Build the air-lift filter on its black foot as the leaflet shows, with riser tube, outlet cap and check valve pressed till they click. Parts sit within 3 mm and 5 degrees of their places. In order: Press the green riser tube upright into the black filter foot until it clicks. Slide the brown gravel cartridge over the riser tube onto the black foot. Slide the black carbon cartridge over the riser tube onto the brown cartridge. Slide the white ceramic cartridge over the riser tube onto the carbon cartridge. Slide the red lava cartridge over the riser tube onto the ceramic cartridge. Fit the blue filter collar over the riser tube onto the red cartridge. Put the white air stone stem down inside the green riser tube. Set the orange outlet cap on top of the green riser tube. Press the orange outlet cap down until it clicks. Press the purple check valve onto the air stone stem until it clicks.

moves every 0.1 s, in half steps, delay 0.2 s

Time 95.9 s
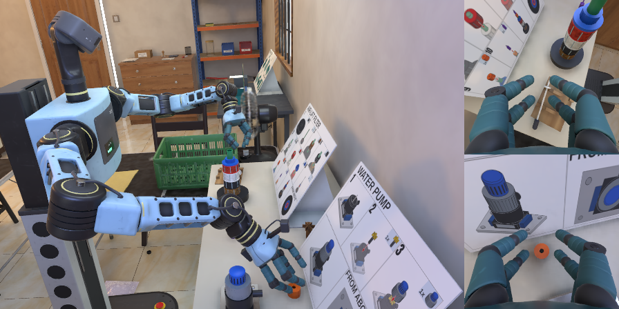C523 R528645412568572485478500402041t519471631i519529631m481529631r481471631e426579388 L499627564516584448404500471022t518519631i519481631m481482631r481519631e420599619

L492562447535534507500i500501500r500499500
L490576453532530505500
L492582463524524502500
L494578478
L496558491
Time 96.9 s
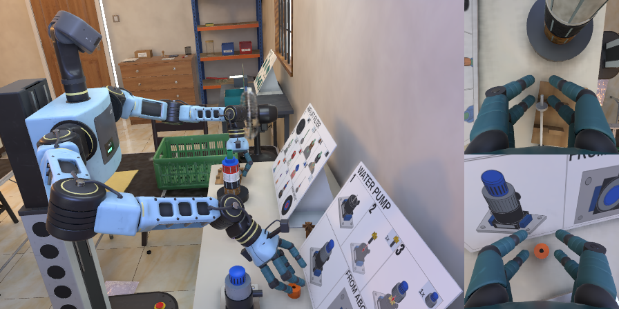C523 R528645411568572485478500402041t519471631i519529631m481529631r481471631e426579388 L497649553501595469400500496020t518518631i519482631m481481631r481518631e430603608

hold
Lt500495500i500505500m500505500r500495500
hold
L497500501t500495500i500505500r500495500
Lt500495500i500505500m500505500r500495500
Lt500495500i500505500m500505500r500495500
Lt500495500i500505500r500495500
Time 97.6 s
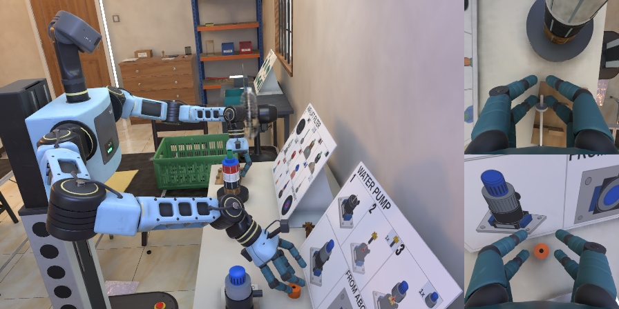C523 R528645411568572485478500402041t519471631i519529631m481529631r481471631e426579388 L497649553501595469400500496010t518513631i519487631m481486631r481513631e430603608

Lt500495500i500505500m500505500r500495500
Lt500495500i500505500m500505500r500495500
Lt500498499i500504498m500504498r500495498
Lt500491494i500516491m500516491r500483491
Lt500496497i500508495m500509495r500491495
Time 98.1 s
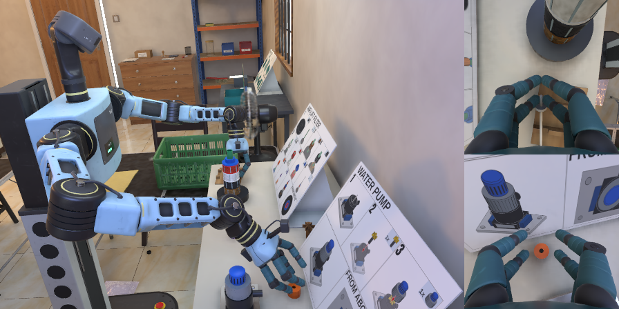C523 R528645412568572485478500402041t519471631i519529631m481529631r481471631e426579388 L497649553501595469400500496000t518506631i519493631m481490632r481508632e430603608

Lt500499500i500502499m500504499r500496498
Lt500499500i500502499m500503499
Lt500499499i500502499r500496498
Lt500499499
Lt500498499i500503499
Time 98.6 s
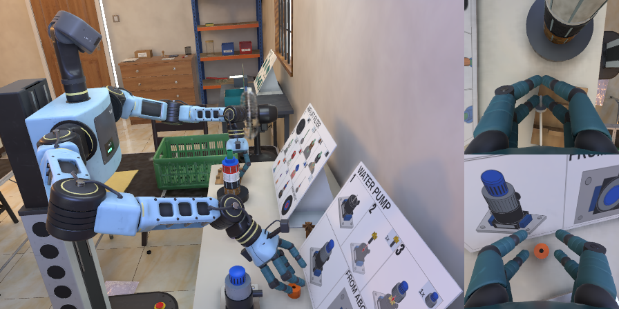C523 R528645412568572485478500402041t519471631i519529631m481529631r481471631e426579388 L497649553501595469400500496000t518507630i519493630m481490631r481508631e430603608

L496496502
L496494502
L498488503
L498486503
L498486503
L498490503
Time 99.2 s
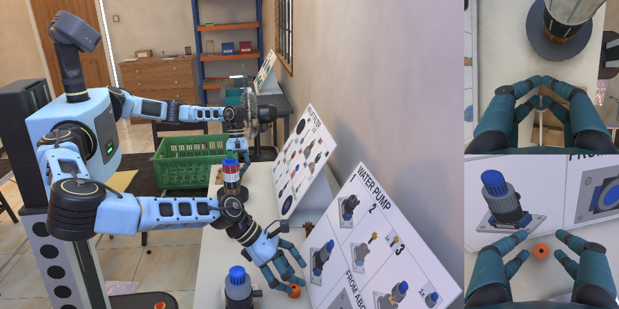C523 R528645412568572485478500402041t519471631i519529631m481529631r481471631e426579388 L497648553501595469400500496000t518507630i519493630m481490631r481508631e430603609

hold
hold
hold
L497478510493500500500
L497456521485500498500
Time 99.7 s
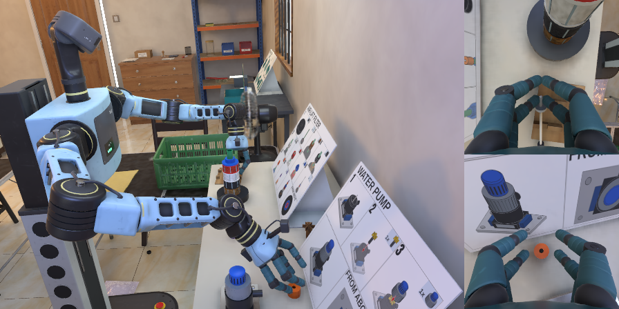C523 R528645412568572485478500402041t519471631i519529631m481529631r481471631e426579388 L497646553501595469400500496000t518507630i519493630m481490631r481508631e430602609

L496436535476500498500
L495428544470500499500
L495428553466500499500
L494430559464500498500
L494434566462498499500
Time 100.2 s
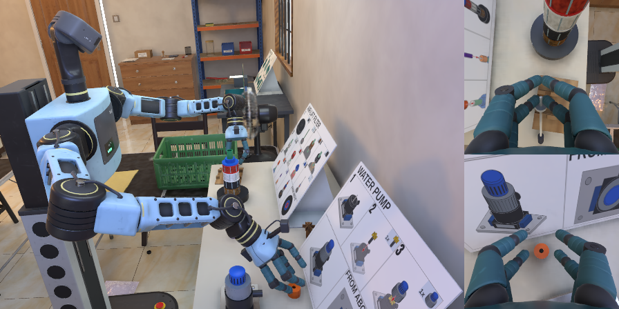C523 R528645412568572485478500402041t519471631i519529631m481529631r481471631e426579388 L497636559502590456400500495000t518507630i519493630m481490631r481508631e426600614

L493434568460494497500
L494434561458486496500
L497430549459478495500
L497432533462470494500
L496436519466468494500
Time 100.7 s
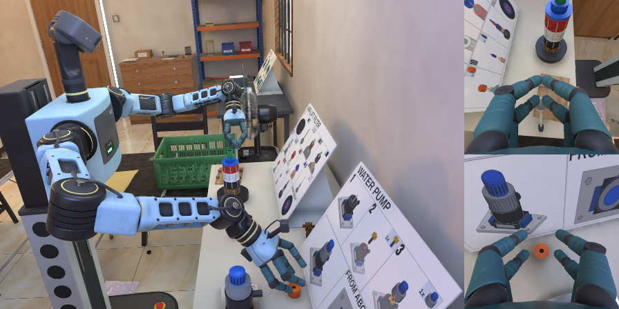C523 R528645412568572485478500402041t519471631i519529631m481529631r481471631e426579388 L496624570506576436400500491000t518507630i519493630m481490631r481508631e420598619

L496450507475472495500
L497464501481480496500
hold
L498490499
hold
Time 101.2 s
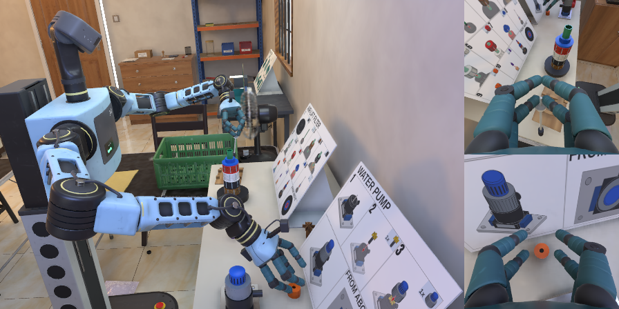C523 R528645412568572485478500402041t519471631i519529631m481529631r481471631e426579388 L496613573522562425404500473000t518507630i519493630m481490631r481508631e411598625

hold
hold
hold
hold
L496474491497496498500
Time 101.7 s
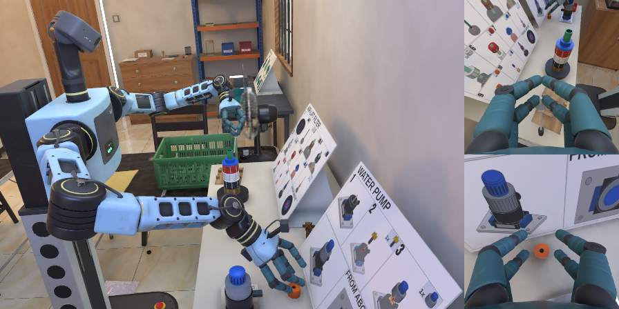C523 R528645412568572485478500402041t519471631i519529631m481529631r481471631e426579388 L496612572522562424404500472000t518507630i519493630m481490631r481508631e411598625

L494446478492492498500
L490418453482484492500
L487402430474478489500
L484394412465474484500
L483388402462472482500
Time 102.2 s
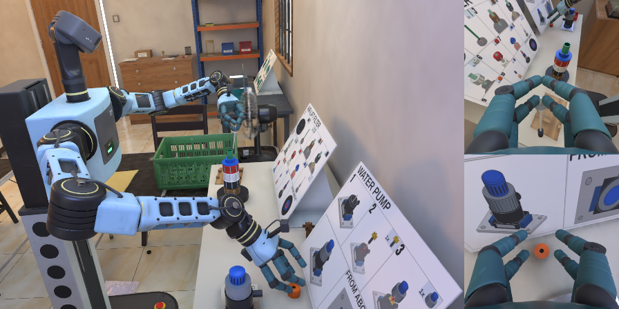C523 R528645412568572485478500402041t519471631i519529631m481529631r481471631e426579388 L496602567529555422406501465000t518507630i519493630m481490631r481508631e409596626

L484386400460474481500
L485386399461474480500
L484390396462474478500
L483398390463474476500
L480418382462474473500
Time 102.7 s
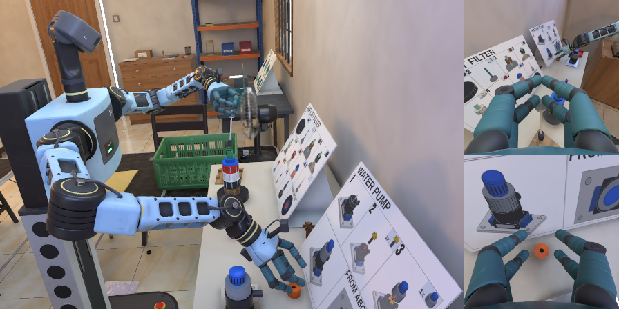C523 R528645412568572485478500402041t519471631i519529631m481529631r481471631e426579388 L494580548549532419414501448000t518507630i519493630m481490631r481508631e407595628

L476440382463478472500
L476476405470484476500
L480506435480492483500
L487520467
L492516486494498494500
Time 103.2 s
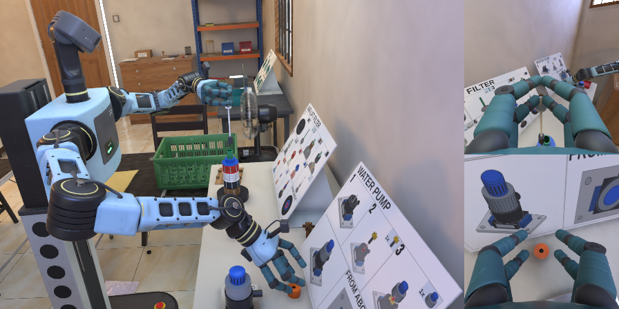C523 R528645411568572485478500402041t519471631i519529631m481529631r481471631e426579388 L491570528563507423423501437000t518507630i519493630m481490631r481508631e412598624

hold
hold
L497498501500500500500
hold
hold
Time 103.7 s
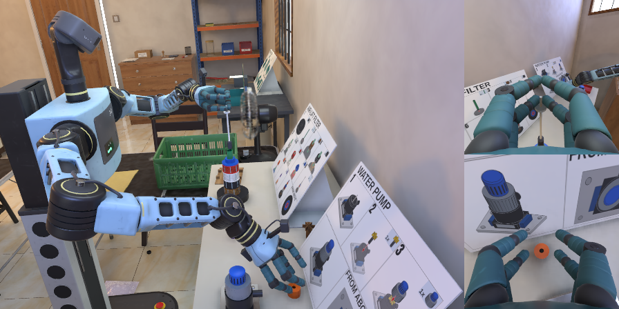C523 R528645412568572485478500402041t519471631i519529631m481529631r481471631e426579388 L490572526564503423423501436000t518507630i519493630m481490631r481508631e412601624

hold
L496504502
L495508504
L495508504
L497508505
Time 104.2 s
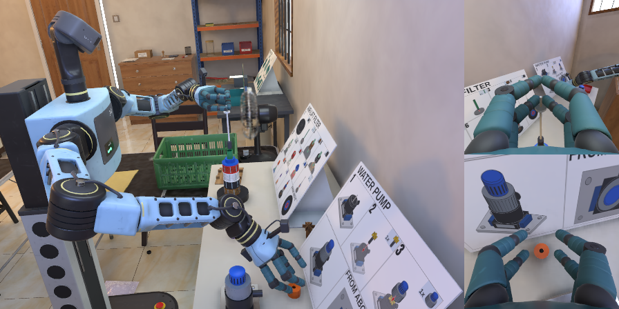C523 R528645412568572485478500402041t519471631i519529631m481529631r481471631e426579388 L490572526564503423423501436000t518507630i519493630m481490631r481508631e411600624

L498506503
L499508502
L497510501
L497514501
hold
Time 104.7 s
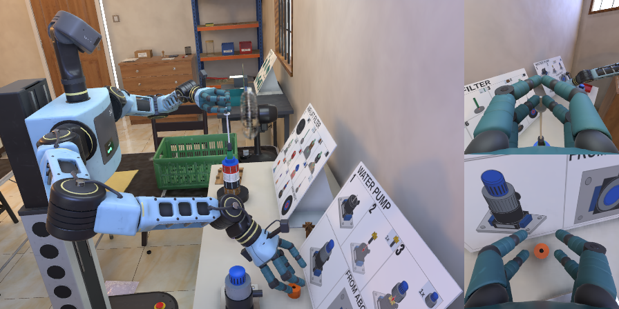C523 R528645412568572485478500402041t519471631i519529631m481529631r481471631e426579388 L490574527564503423423501436000t518507630i519493630m481490631r481508631e410601624

L497508501
hold
hold
hold
hold
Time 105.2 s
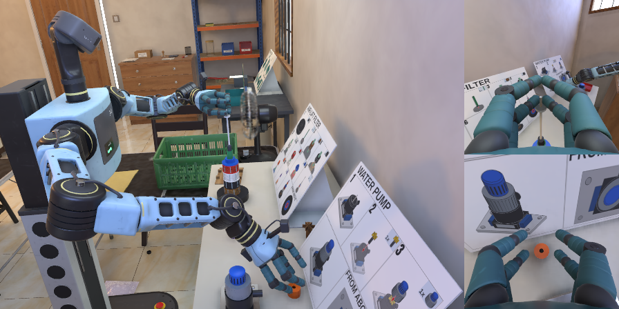C523 R528645412568572485478500402041t519471631i519529631m481529631r481471631e426579388 L490576527564503423423501436000t518507630i519493630m481490631r481508631e409601624

L497518501
L497540501
L497566501
L497582501
L498592499
L498596499
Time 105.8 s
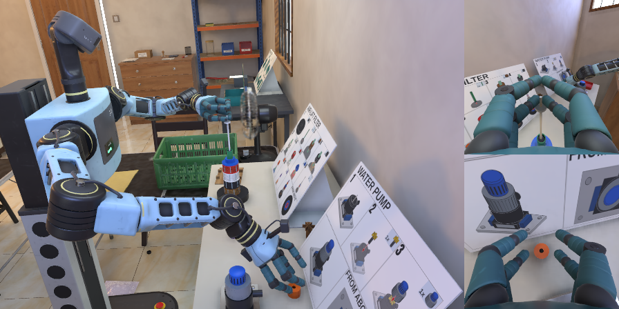C523 R528645412568572485478500402041t519471631i519529631m481529631r481471631e426579388 L490584527564503423423501436000t518507630i519493630m481490631r481508631e407604625

L497592498502500501500
L496584500
L496566500
L497546501m500504498
L497526501t500502500i500499499m500500499r500500499
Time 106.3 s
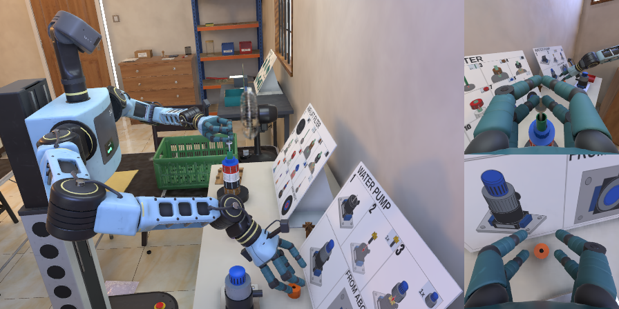C523 R528645412568572485478500402041t519471631i519529631m481529631r481471631e426579388 L490600526564504423423501436000t518507630i519493630m481490631r481508631e403607624

Lt500509501i500491500m500494500r500508500
Lt500513501i500487501m500489501r500513501
Lt500512501i500488501r500512501
Lm500493500
hold
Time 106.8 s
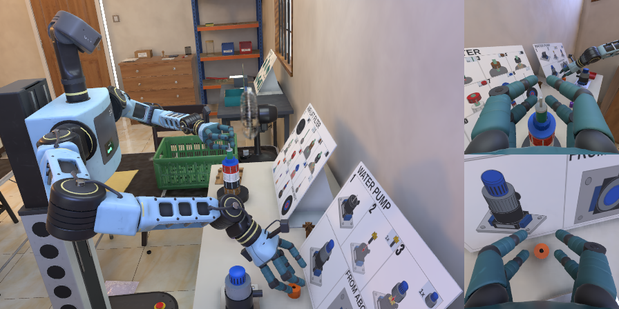C523 R528645412568572485478500402041t519471631i519529631m481529631r481471631e426579388 L490605526564504423423501436020t518518631i519483631m481482631r481518631e402609624

hold
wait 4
R507514500 L483498518
R513528498t500506500i500495500m500495500r500505500 L469494538499500502500
R513538501t500510500 L465474565505496507500
R509538501t500505500i500495500m500495500r500505500 L472452583510490515500
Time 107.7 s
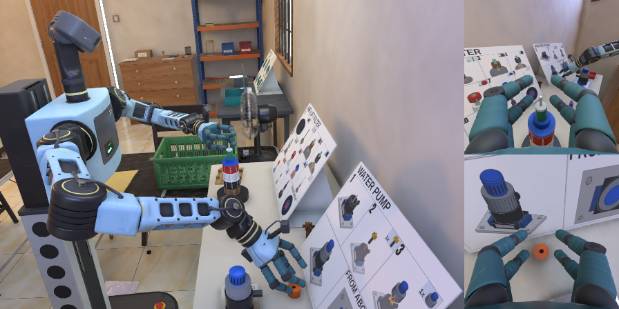C523 R529647411568572485478500402039t519473631i519528631m481528631r481472631e427580389 L488605529564504423423501436026t518521631i519479631m481479631r481521631e400606626

R502528501t500505500i500495500m500495500r500505500 L495428592515486522500
Rt500502500i500495500m500495500r500505500 L516414592519482527500
Ri500496499m500497499r500504499 L527414597520482530500
Rt500507497i500489496m500489496r500512496 L527420606521482528500
Rt500512496i500482493m500481493r500519493 L513430616518486524500
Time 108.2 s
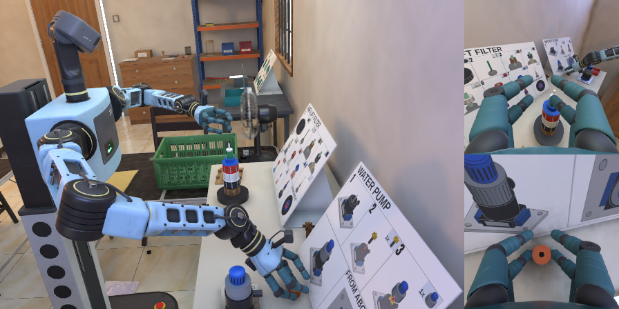C523 R531652411568572485478500402024t519481631i519520631m481521631r481478631e430581390 L489593546569521431430497429026t518521631i519479631m481479631r481521631e392586633

Ri500485494 L499434622518490517500
Rt500504499i500493498m500485495r500516495 L485436618516494512500
R498496499t500490504i500512505m500499501r500501501 L477436611517498507500
R498482499 L476444590513500505500
R500466500m500498501 L479456569511500502500
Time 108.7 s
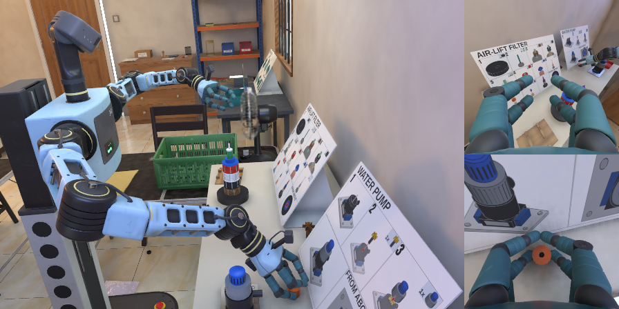C523 R531652411568572485478500402003t519489629i519508627m481521631r481480631e429581390 L490581569570538439435498424026t518521631i519479631m481479631r481521631e383574635

R500456500m500496500r500503500 L486472540506500501500
R499456502 L491486523
R497468501m500496499r500504499 L495494509
R498482499m500495499r500505499
hold
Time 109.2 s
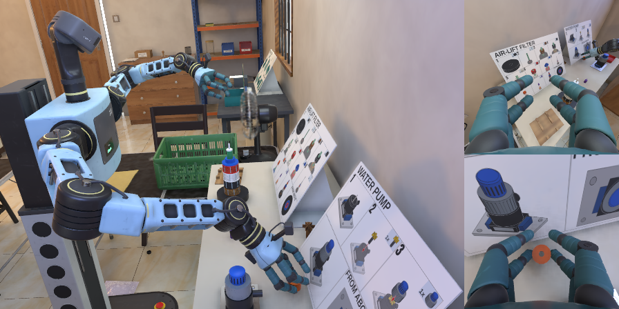C523 R531645411568572485478500402021t519481631i519518631m481521632r481479632e428580389 L487575578570541441435501424026t518521631i519479631m481479631r481521631e378569634

Rr500506498
Rm500494498
Rr500506498
Rr500506498
R498494503m500493498
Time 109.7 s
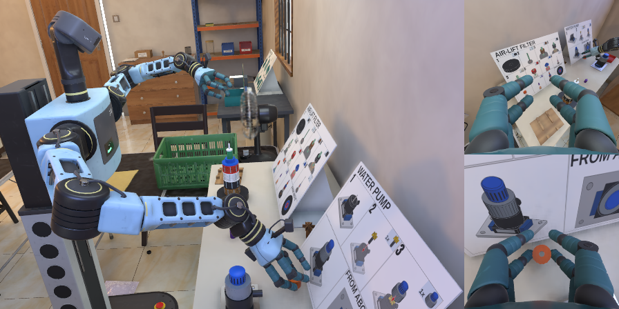C523 R531645411568572485478500402022t519481631i519518631m481521632r481479632e428579389 L487575578570541441435500424026t518521631i519479631m481479631r481521631e378569634

R494478515500496500500r500507498
R485458533500490500500
R473442563500480500500e487482490
R463436592500470500500m500492497r500508497e487480490
R454438615500464500500e490482497
R450442626500462500500e497484501
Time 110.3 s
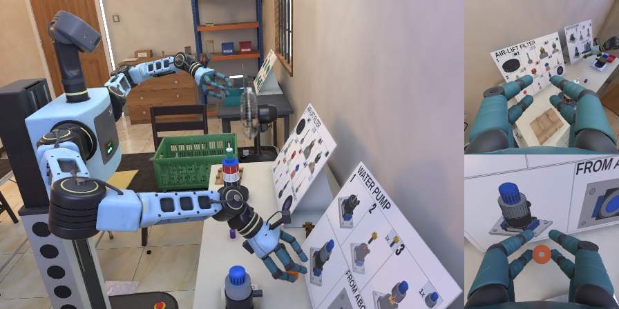C523 R528639417568572489484500401022t519481631i519518631m481521632r481479632e426577388 L487575578570541441435500424026t518521631i519479631m481479631r481521631e378569634

R448444629500460500500m500491497r500508497e502486501
R448446629500460500500e507484504
R448444629502460501500r500509497
R448442629501460503500m500491497r500509498
R448440629501460503500m500490497r500510498
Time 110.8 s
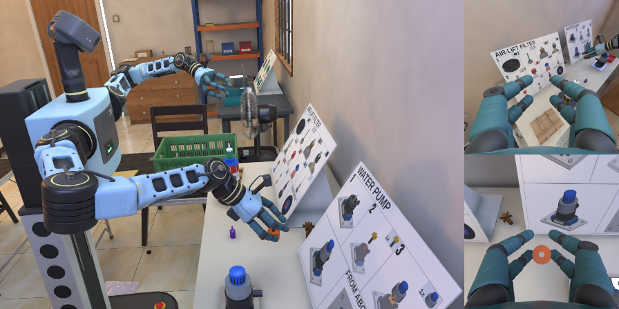C523 R521628439569572504506500400022t519481631i519518631m481520631r481480631e425575388 L487575578570541441435500424026t518521631i519479631m481479631r481521631e378569634

R448438629499460502500
R449436628500460500500e539472529
R449436628500460500500e541466533
R449436628502460501500m500489497r500511497
R449438628502460501500
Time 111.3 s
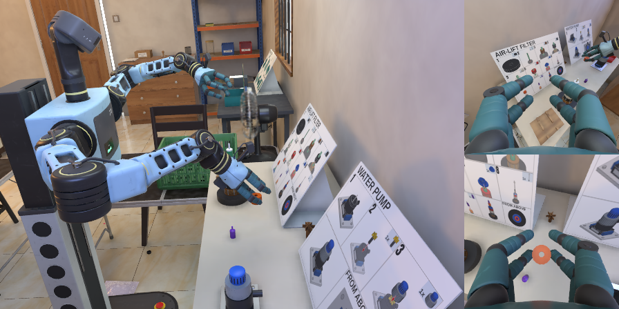C523 R510616467565573523534500406022t519481631i519518631m481520631r481480631e432570392 L487575578570541441435500424026t518521631i519479631m481479631r481521631e378569634

R449438628502460501500
R451438629500460500500r500512497
R452440630500460500500e552464562
R456444632500460500500m500488497e553464572
R458450635503460499500r500512496e552466578
